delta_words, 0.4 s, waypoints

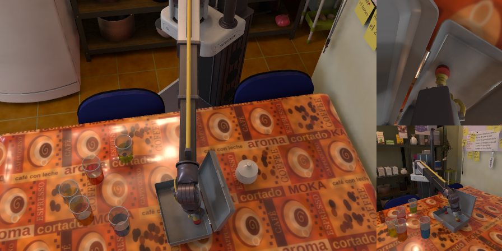R 59 1369 578, 19 98 -2, -56 9 -82, 0. Camera 1378, 2 81 59, 100 -2 0

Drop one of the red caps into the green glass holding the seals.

R left 1 up 9 near 1 tipaway 0
